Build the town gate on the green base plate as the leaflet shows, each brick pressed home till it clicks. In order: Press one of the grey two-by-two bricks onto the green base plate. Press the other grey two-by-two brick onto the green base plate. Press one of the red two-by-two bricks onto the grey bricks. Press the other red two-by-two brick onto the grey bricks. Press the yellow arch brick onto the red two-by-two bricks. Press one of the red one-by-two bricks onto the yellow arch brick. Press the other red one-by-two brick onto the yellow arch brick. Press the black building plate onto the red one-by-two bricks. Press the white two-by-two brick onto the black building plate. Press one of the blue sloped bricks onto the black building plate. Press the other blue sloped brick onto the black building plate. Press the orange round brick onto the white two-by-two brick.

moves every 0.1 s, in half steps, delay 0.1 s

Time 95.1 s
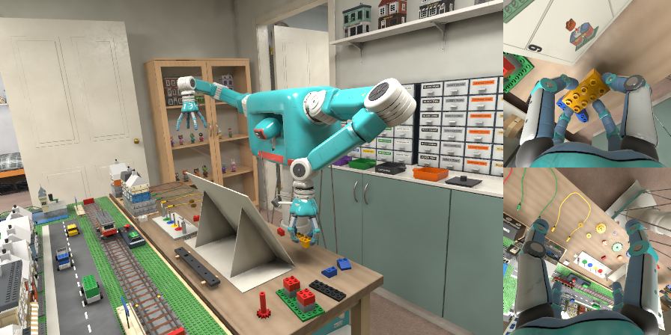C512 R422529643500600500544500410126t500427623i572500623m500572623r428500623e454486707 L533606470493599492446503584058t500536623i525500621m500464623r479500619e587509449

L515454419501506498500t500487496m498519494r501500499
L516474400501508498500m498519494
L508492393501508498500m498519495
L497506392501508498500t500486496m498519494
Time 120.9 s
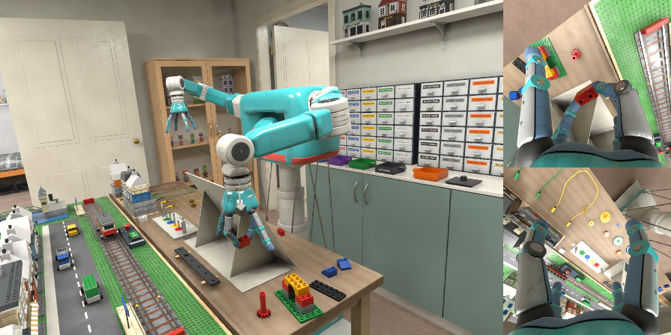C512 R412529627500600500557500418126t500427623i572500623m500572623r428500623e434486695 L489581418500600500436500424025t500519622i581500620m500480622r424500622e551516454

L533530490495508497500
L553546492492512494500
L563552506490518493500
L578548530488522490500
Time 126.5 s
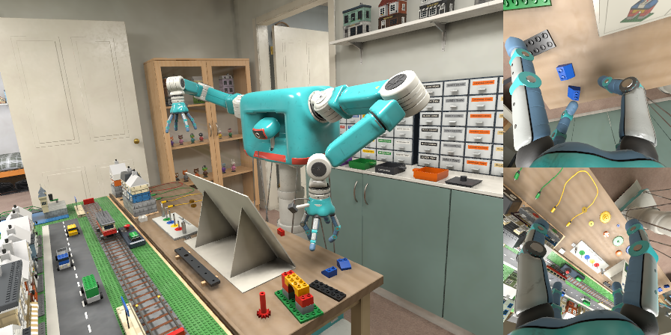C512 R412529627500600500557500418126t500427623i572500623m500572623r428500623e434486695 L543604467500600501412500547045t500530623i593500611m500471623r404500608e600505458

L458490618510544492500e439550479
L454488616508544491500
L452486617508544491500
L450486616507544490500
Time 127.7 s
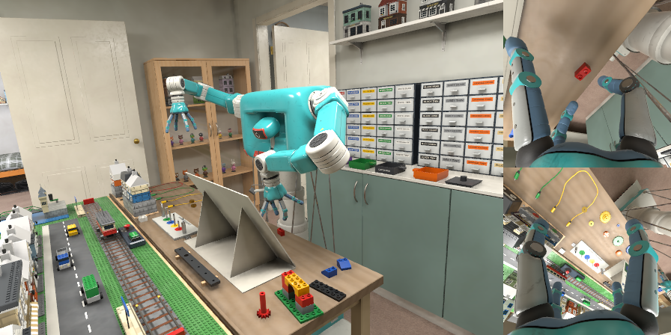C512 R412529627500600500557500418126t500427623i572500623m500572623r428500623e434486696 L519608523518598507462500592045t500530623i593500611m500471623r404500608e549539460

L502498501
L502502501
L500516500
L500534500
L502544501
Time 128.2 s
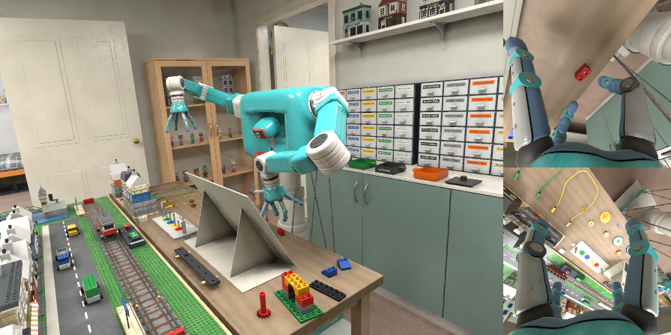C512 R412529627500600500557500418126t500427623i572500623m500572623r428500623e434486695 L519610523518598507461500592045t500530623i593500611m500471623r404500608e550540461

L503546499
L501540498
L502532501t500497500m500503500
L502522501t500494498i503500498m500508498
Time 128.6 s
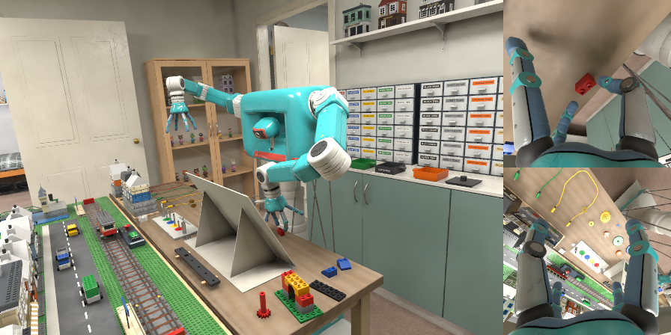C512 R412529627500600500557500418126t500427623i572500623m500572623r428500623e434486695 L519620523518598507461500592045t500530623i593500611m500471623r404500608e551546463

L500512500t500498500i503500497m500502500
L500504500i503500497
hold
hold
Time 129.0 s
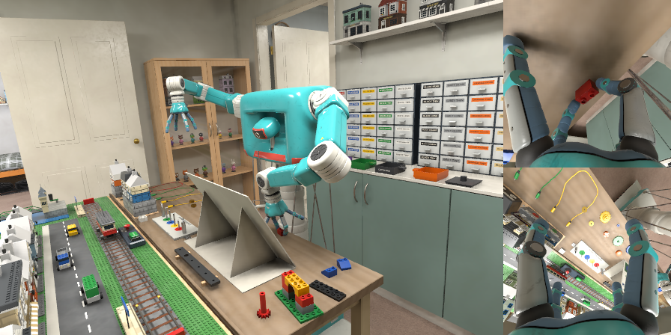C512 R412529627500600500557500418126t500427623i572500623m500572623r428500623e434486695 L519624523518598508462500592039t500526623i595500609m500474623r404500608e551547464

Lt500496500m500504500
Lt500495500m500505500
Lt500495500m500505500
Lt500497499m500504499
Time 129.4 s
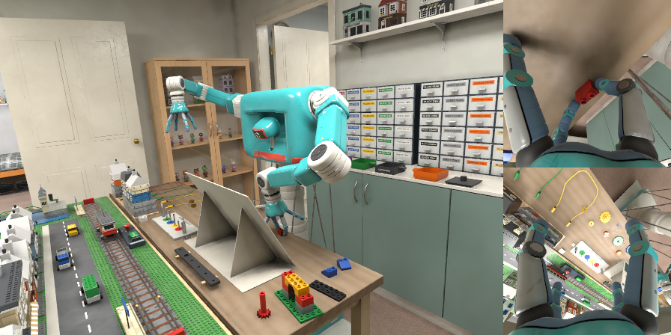C512 R412529627500600500557500418126t500427623i572500623m500572623r428500623e434486695 L520624523518598507462500592034t500524623i596500608m500476623r404500608e551547464

Lt500490496i497500503m500514494r502500502
Lt500485493i495500504m500522489r505500504
L502496501i495500504m500520490r507500505
L502484501i495500504r505500504
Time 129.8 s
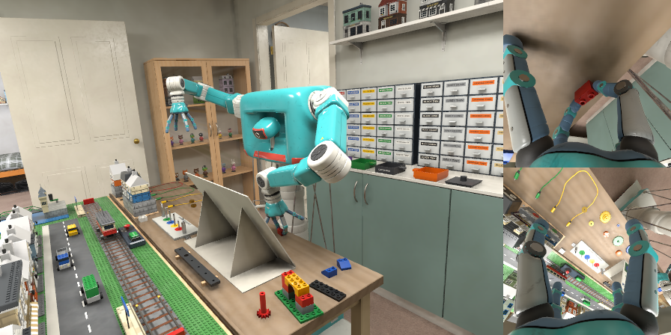C512 R412529627500600500557500418126t500427623i572500623m500572623r428500623e434486695 L519624523518598507461500592026t500520622i594500610m500480622r406500610e551547464

L500470500t500484492i495500504m500522489r505500504
L499458502t500478487i495500504m500529481r506500504
L502454501i494500504m500530480
L502460501t500477487i494500504m500531480r506500504
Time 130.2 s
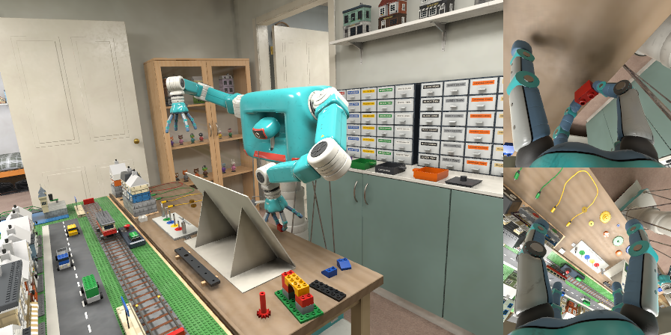C512 R412529627500600500557500418126t500427623i572500623m500572623r428500623e434486695 L519618523517598507461500592025t500520622i588500615m500481622r413500616e551545462

L502472501t500478487i494500503r506500503
L502486501
Li496500502
Li495500502r504500502
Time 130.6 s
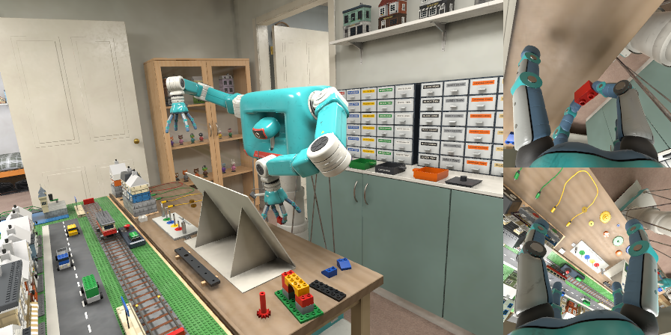C512 R412529627500600500557500418126t500427623i572500623m500572623r428500623e434486695 L520612523518598507461500592025t500519622i581500619m500481622r420500620e551542461

hold
L500494500
L503476492500498500500
L507452483500494500500
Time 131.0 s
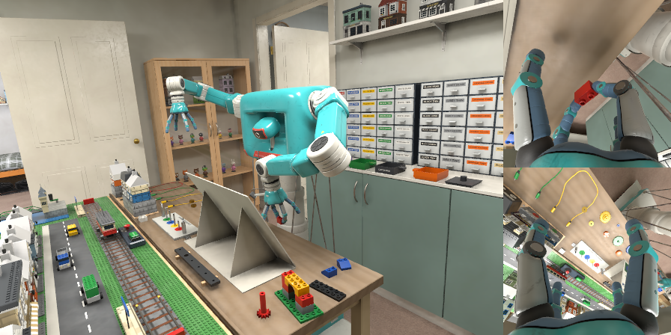C512 R412529627500600500557500418126t500427623i572500623m500572623r428500623e434486695 L520612523518598507462500592025t500519622i576500621m500481622r424500622e550542461

L514436461500480500500
L520430437500464500500
L527440412499454502500
L530458397499452502500
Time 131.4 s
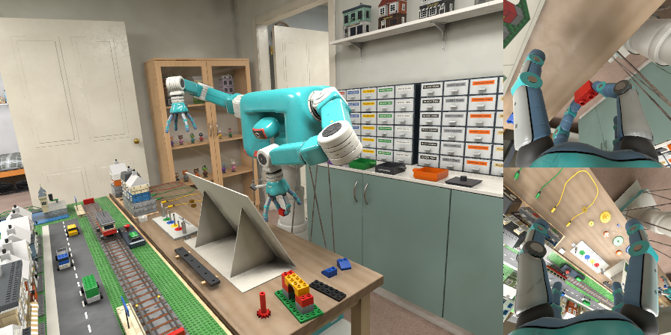C512 R412529627500600500557500418126t500427623i572500623m500572623r428500623e434486695 L522600514516598510448500585025t500519622i576500621m500481622r424500622e560531455

L532476389500452500500
L530488386500452500500
L526496385500452500500e575442509
L521502385499452502500e557452511
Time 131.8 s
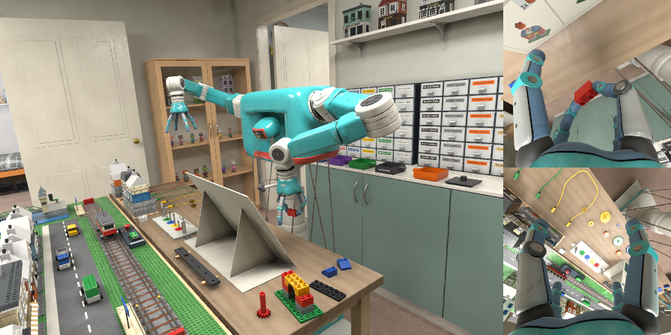C512 R412529627500600500557500418126t500427623i572500623m500572623r428500623e434486695 L528594491511598515420500561025t500519622i576500621m500481622r424500622e583515453

L518504382499452502500
L513506382499452502500
L505504383499452502500
L500502385500452500500
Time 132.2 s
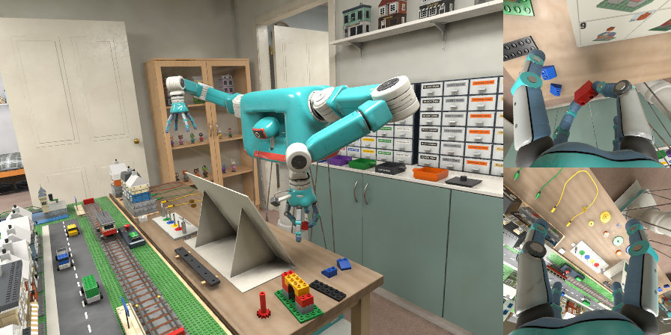C512 R412529627500600500557500418126t500427623i572500623m500572623r428500623e434486695 L532595465504598517404499528025t500519622i576500621m500481622r424500622e593507456

L492502385498452499500
L485502385497452501500
L479502383499452502500
L477506386500454500500
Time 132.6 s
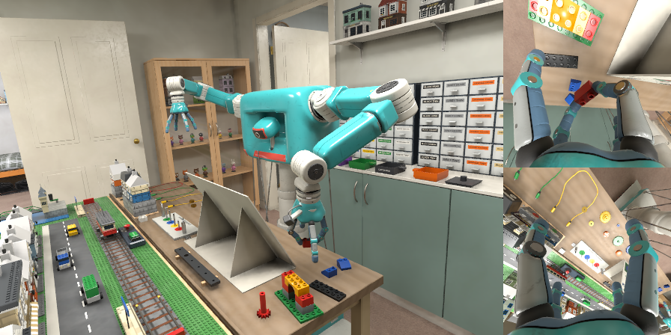C512 R412529627500600500557500418126t500427623i572500623m500572623r428500623e434486696 L530596439498599517400499491025t500519622i576500621m500481622r424500622e591510455

L475518397498458499500
L476528412497466501500
L485532442497480501500
L493532471
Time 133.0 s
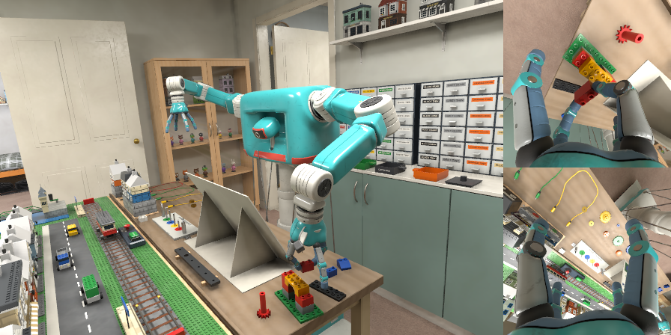C512 R412529627500600500557500418126t500427623i572500623m500572623r428500623e434486696 L525601417493599515408499461025t500519622i576500621m500481622r424500622e578519453

L498522489
L499510497
L501500498
hold
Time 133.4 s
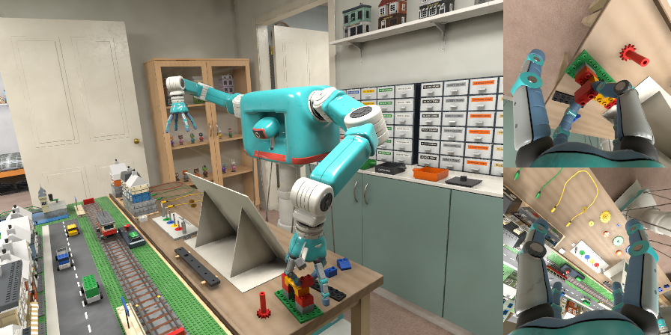C512 R412529627500600500557500418126t500427623i572500623m500572623r428500623e434486696 L524606412492599514409499458025t500519622i576500621m500481622r424500622e573524453

hold
hold
L502502497506500502500
L502508494512500503500
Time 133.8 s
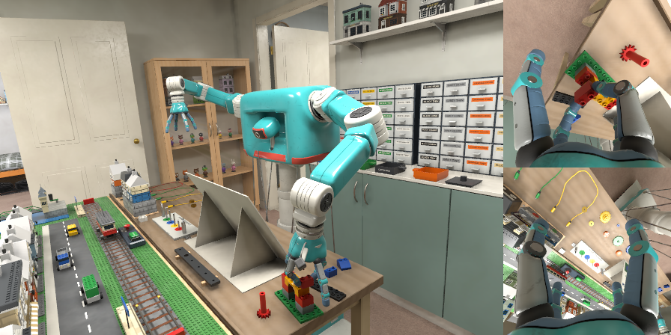C512 R412529627500600500557500418126t500427623i572500623m500572623r428500623e434486695 L524606412492599514409499458025t500519622i576500621m500481622r424500622e573524453

L501518496511500502500
L500522500
L501518503
L501512503
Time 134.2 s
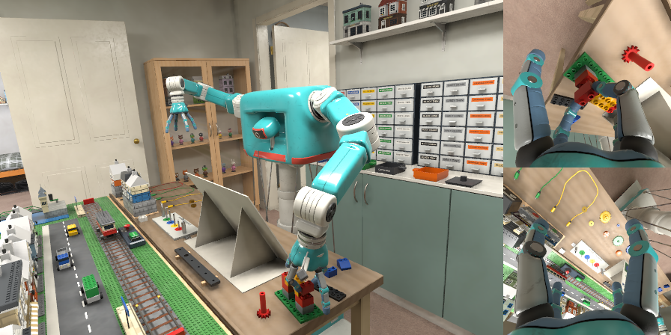C512 R412529627500600500557500418126t500427623i572500623m500572623r428500623e434486695 L524610412491597521409500458025t500519622i576500621m500481622r424500622e568529454

L499510504
L501508503
L502508501
L502510501
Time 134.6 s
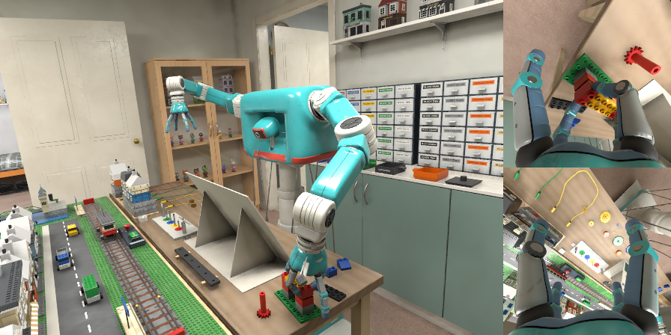C512 R412529627500600500557500418126t500427623i572500623m500572623r428500623e434486695 L523612412491597520409501458025t500519622i576500621m500481622r424500622e567530455

L502514501
L502516501
L502514501
hold
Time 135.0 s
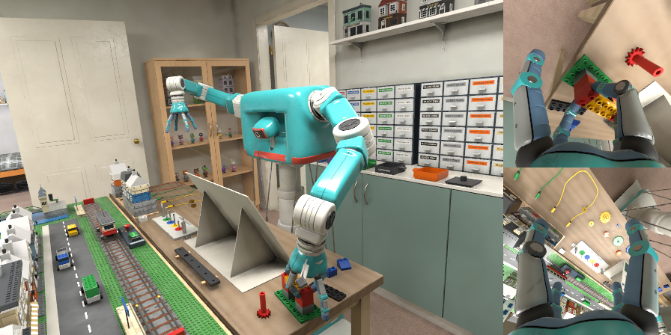C512 R412529628500600500557500418126t500427623i572500623m500572623r428500623e434486695 L523614412491597520409500458025t500519622i576500621m500480622r424500622e566531455

hold
hold
L503506502t500489495m500517492
L503500502t500500501m500501500
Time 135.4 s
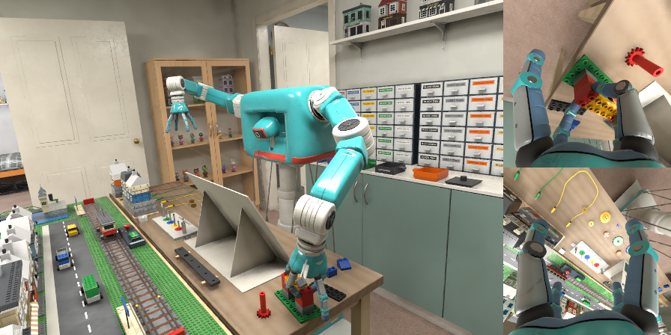C512 R412529628500600500557500418126t500427623i572500623m500572623r428500623e434486695 L523614412491597520409500458025t500519622i576500621m500480622r424500622e566531455

L502498501t500501500m500499500
L502496501t500502499m500498500
L502492501t500503499m500497500
L502484501t500506500i506500497m500493500r494500497
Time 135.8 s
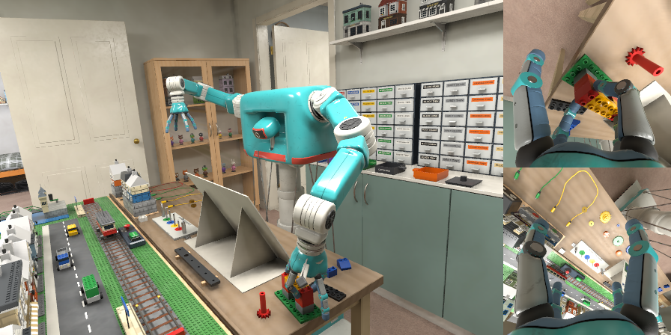C512 R412529627500600500557500418126t500427623i572500623m500572623r428500623e434486695 L523613412491597520409501458030t500522622i576500621m500478622r424500622e567531455

L500464500t500506501i510500494r488500493
L500446500t500505501i515500491m500495501r487500492
L502444501t500511501i513500492m500489501r489500493
L502452501t500518501i507500495m500481501r491500493
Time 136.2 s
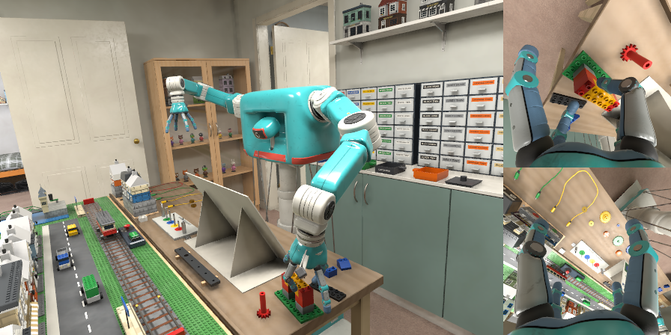C512 R412529627500600500557500418126t500427623i572500623m500572623r428500623e434486695 L523607412491598520409500458042t500528623i585500616m500472623r415500617e570526454

L501470503t500524500i505500496m500475500r493500495
Lt500520500i504500497m500479500
Lr497500498
hold
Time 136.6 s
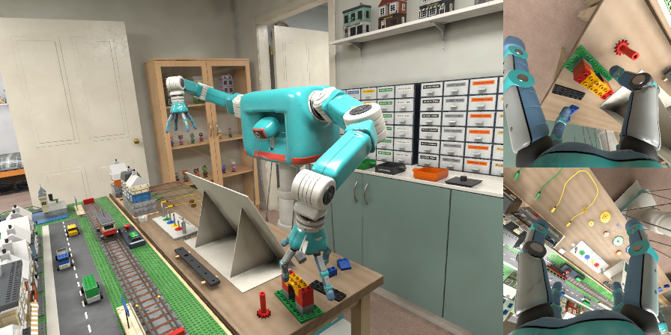C512 R412529627500600500557500418126t500427623i572500623m500572623r428500623e434486695 L523600412491598520409500458090t500552624i595500610m500449624r405500610e573522453

hold
hold
Lt500502500m500497500r499500499
Lt500508501m500492501
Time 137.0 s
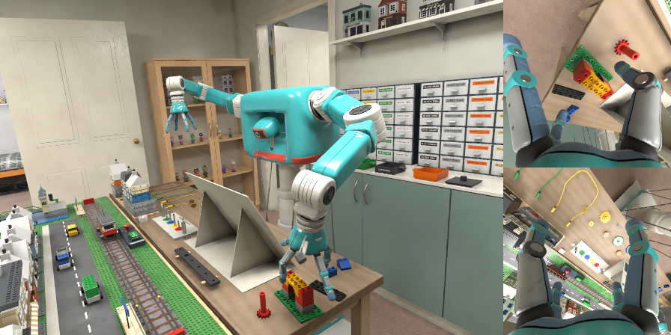C512 R412529627500600500557500418126t500427623i572500623m500572623r428500623e434486695 L523600412491597520409501458100t500557624i596500609m500443624r405500609e573522453

Lt500511500m500487500
Lt500510500m500488499
Lt500507499m500492499
Lt500505499
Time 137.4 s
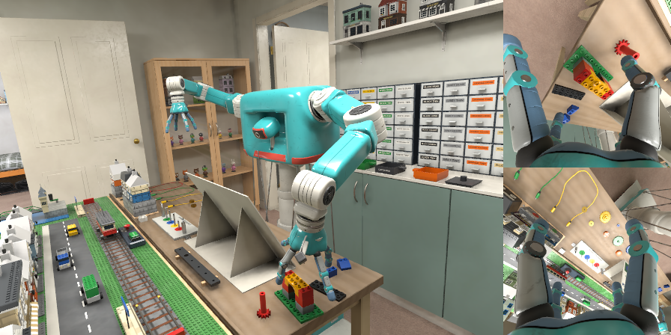C512 R412529627500600500557500418126t500427623i572500623m500572623r428500623e434486695 L523600412491597520409501458123t500568624i596500609m500431624r405500610e573522453

hold
hold
L505498503t500495500m500504500
L509498508t500487500m500512500
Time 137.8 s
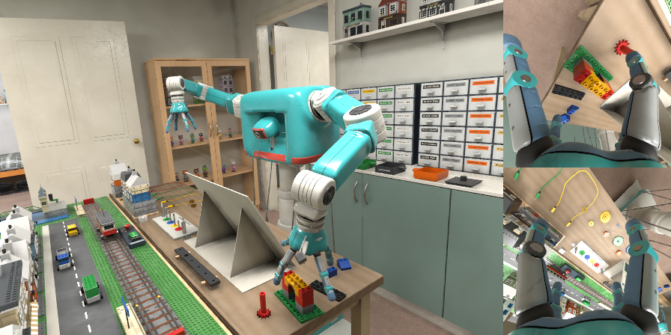C512 R412529627500600500557500418126t500427623i572500623m500572623r428500623e434486695 L523600412491597520409501458126t500573623i596500609m500427623r405500610e573522453

L513498513497498501500t500488500m500512500
L514498514496496499500t500490500m500511500
L516500515496494499500t500494500m500511500
L518502519495492497500t500495500m500511500
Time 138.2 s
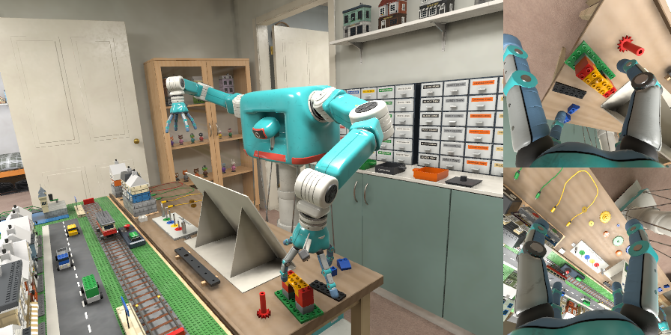C512 R412529627500600500557500418126t500427623i572500623m500572623r428500623e434486695 L526601415491598519410500457105t500559623i596500609m500440623r405500610e577521453

L522500522495492497500t500496500m500511500
L523500523494492498500t500494500m500511499
L526502527492490497500t500493500m500511496
L527502528493490496500t500492500m500512492e527472503
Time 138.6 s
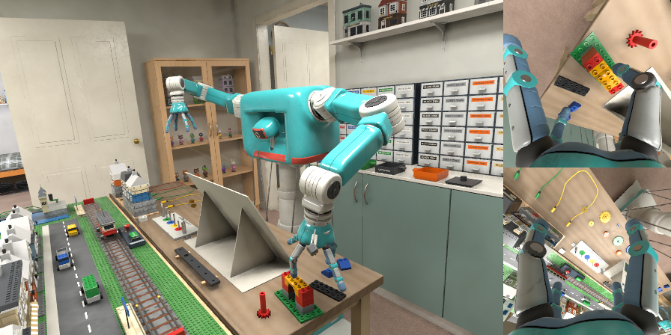C512 R412529627500600500557500418126t500427623i572500623m500572623r428500623e434486695 L530601419492599514413500452086t500553623i596500609m500453623r405500610e585517454

L527502528493490496500t500492499m500513489e524472504
L527502528493488496500t500492497m500511492e527480506
L527504528493488496500t500492494m500504495
L524504525493490496500t500490492m500503498
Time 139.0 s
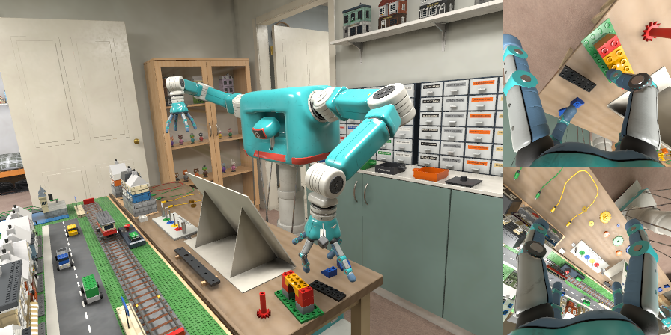C512 R412529627500600500557500418126t500427623i572500623m500572623r428500623e434486695 L536603425495600508417500444059t500542622i596500609m500469613r405500610e591512455

L520506520495492497500t500488491
L515508517497494498500t500490497m500507497r500500499
L511512512497494498500t500503502m500501500r499500499
L509518508495494497500t500502500
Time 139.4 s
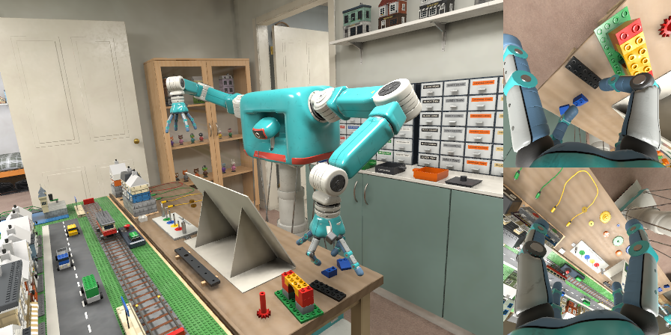C512 R412529627500600500557500418126t500427623i572500623m500572623r428500623e434486695 L540604430497600504421500439042t500529613i596500609m500473610r405500610e595509456

L507520507496494495500t500500496
L504520505497494498500t500496496
L502518504497494498500t500496498i499500501m500507497r499500499
L503516502t500499499i500500499m500499500r498500498
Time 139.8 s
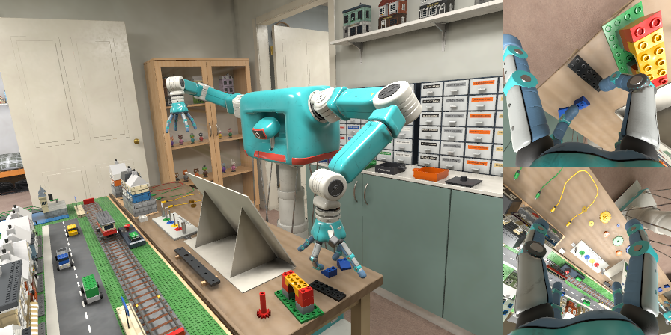C512 R412529627500600500557500418126t500427623i572500623m500572623r428500623e434486695 L542609431499600501424500435043t500530612i596500609m500473611r406500610e594511456

L502512501t500497498i499500500m500504498r499500499
L502508501t500500501i501500499m500496501r497500497
Lt500500501i502500498
Li502500498m500497502
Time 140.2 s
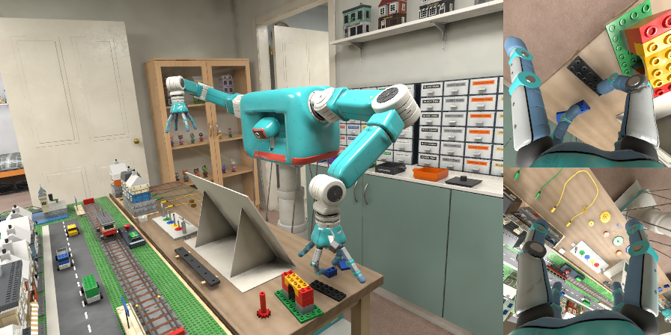C512 R412529627500600500557500418126t500427623i572500623m500572623r428500623e434486695 L542612431500600500425500434038t500527610i593500611m500476610r406500611e593513456

Li503500497r498500498
L500498500i502500498
L500502500i502500498
L496518502
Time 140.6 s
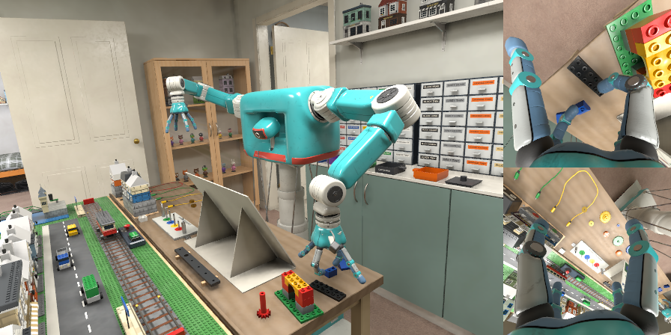C512 R412529627500600500557500418126t500427623i572500623m500572623r428500623e434486695 L542612431500600500425500434041t500527611i593500612m500472611r407500611e593513456

L493538503i502500498r498500498
L493550503i502500498
L495552504i502500498
L498546503i502500498r498500498
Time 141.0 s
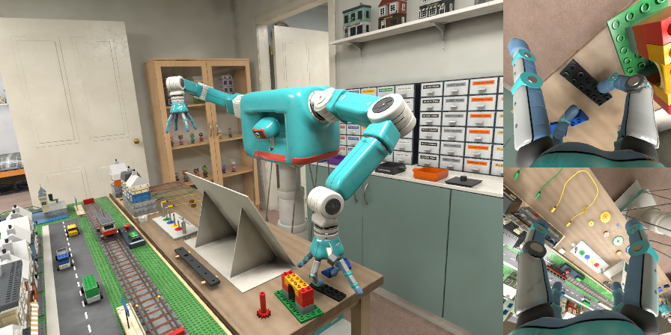C512 R412529627500600500557500418126t500427623i572500623m500572623r428500623e434486695 L541621432500600500424500434041t500527611i591500613m500472611r408500612e591519455

L499536502
L500524500r498500498
L500514500i504500497r498500498
Lr497500497
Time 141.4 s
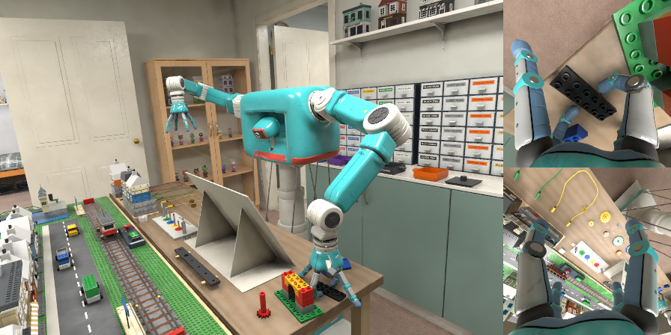C512 R412529627500600500557500418126t500427623i572500623m500572623r428500623e434486695 L540628432500600500424500434041t500527611i590500614m500473611r408500612e588525455

Lr496500497
Lt500495500i504500496m500504501r495500496
hold
Lm500504501
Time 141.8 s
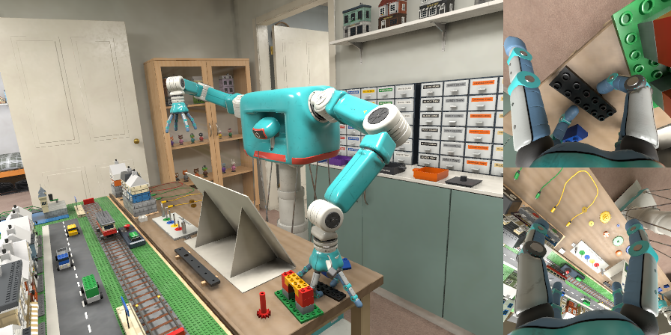C512 R412529627500600500557500418126t500427623i572500623m500572623r428500623e434486695 L540629432500600500425500434040t500526611i594500611m500473610r406500611e588525455

L502504501t500497501m500504501r499500499
Lm500504501
Lt500498501m500504501
Lt500500501m500499501
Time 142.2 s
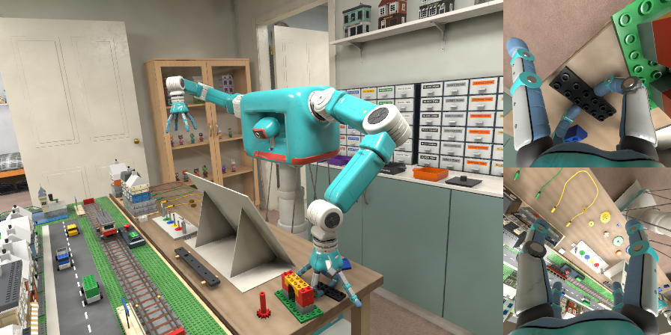C512 R412529627500600500557500418126t500427623i572500623m500572623r428500623e434486695 L540629432500600500425500434029t500521611i592500612m500478610r404500608e588525455

Lt500499499m500503499r501500501
Lt500497497i501500499m500507496r504500503
Lt500495497i498500502m500510495r505500504
L503498502i496500503r505500504
L503488502t500495498i496500503r505500504
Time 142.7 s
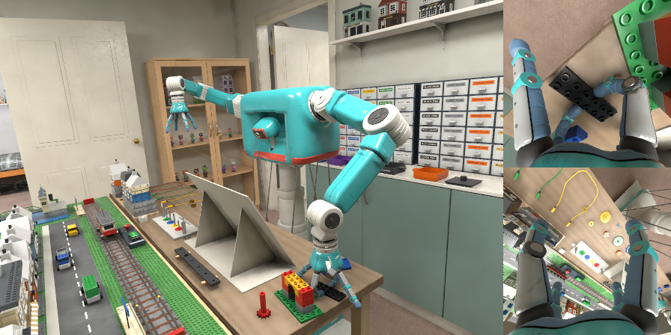C512 R412529627500600500557500418126t500427623i572500623m500572623r428500623e434486695 L540629432500600500424500434027t500521610i590500614m500480609r406500610e588525455

L502478501t500494498i496500503r505500504
L500470500i496500503m500509496r505500504
L500464500t500493496i497500502r506500504
L500460500
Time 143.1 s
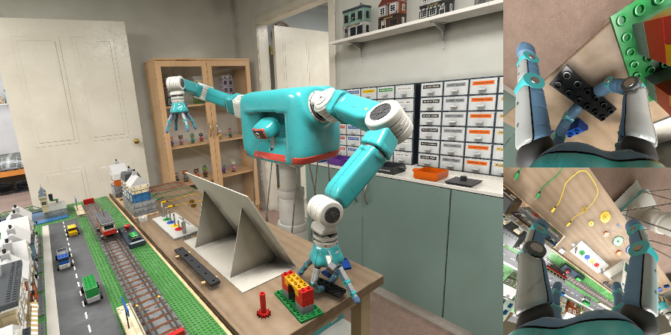C512 R412529627500600500557500418126t500427623i572500623m500572623r428500623e434486695 L541624432500600500425500434027t500521611i586500617m500481610r411500615e589523455

L501462498r506500504
L502472501t500493496r506500503
L502482501r506500503
hold
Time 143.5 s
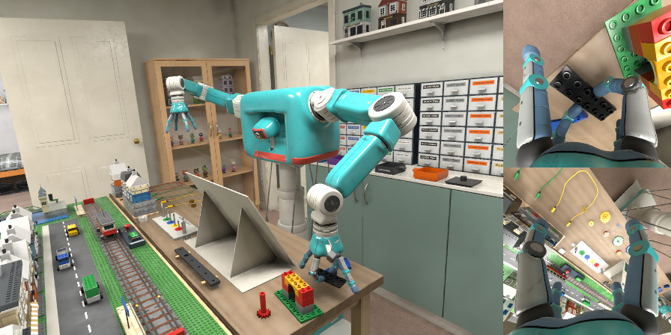C512 R412529627500600500557500418126t500427623i572500623m500572623r428500623e434486695 L541618432500600500424500434027t500521611i583500619m500480610r419500619e591518455

Lr505500502
hold
hold
L494476501499504502500
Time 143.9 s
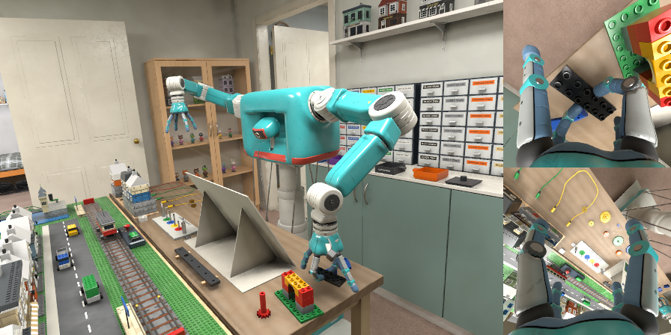C512 R412529627500600500557500418126t500427623i572500623m500572623r428500623e434486695 L540617432500600500424500434027t500521611i583500619m500480610r424500621e591517455

L487452498498510503500
L468434491494516506500
L451430480493520507500
L438438464494524508500
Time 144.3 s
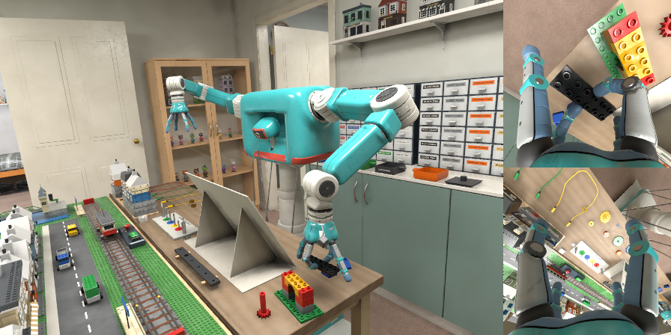C512 R412529627500600500557500418126t500427623i572500623m500572623r428500623e434486695 L535607431497600497419496442027t500521611i583500619m500480610r424500621e592513455

L434454451496524509500e465502491
L442486464496520509500e462510492
L457516481496514507500
L476532493498510503500
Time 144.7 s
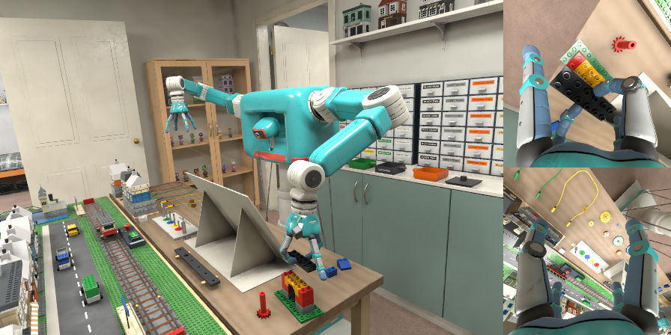C512 R412529627500600500557500418126t500427623i572500623m500572623r428500623e434486695 L522601422490599495411488456027t500521611i583500619m500480610r424500621e586513454

L489534498498506503500
L498522499
L502508501
L502500501
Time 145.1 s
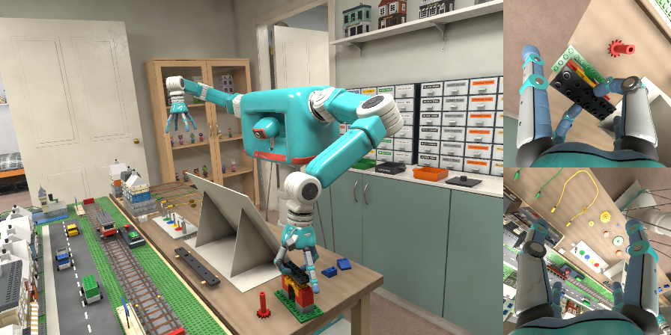C512 R412529627500600500557500418126t500427623i572500623m500572623r428500623e434486695 L519607421488599494410486459027t500521611i583500619m500480610r424500621e582518453

hold
hold
L502506501
L502512501503500499500
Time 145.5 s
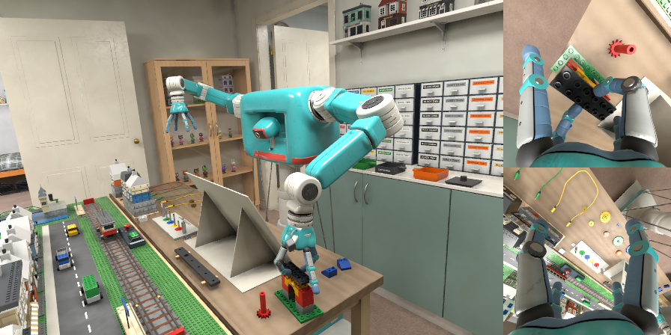C512 R412529627500600500557500418126t500427623i572500623m500572623r428500623e434486695 L519607421488599494410486459027t500521611i583500619m500480610r424500621e582518453

L502514501
L502510501
L502508501
L500506500
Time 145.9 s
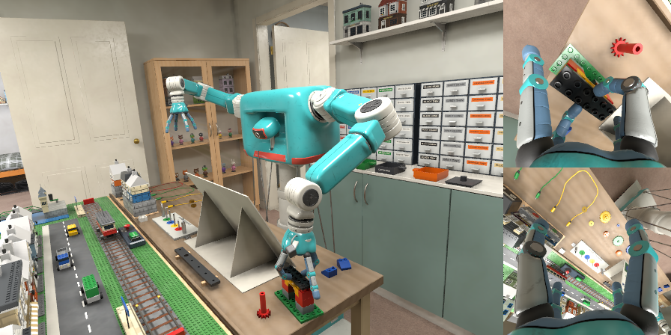C512 R412529627500600500557500418126t500427623i572500623m500572623r428500623e434486695 L520611422488599495410487459027t500521611i583500619m500480610r424500621e581520453

L500506500
L502506501
L502508501
L502510501
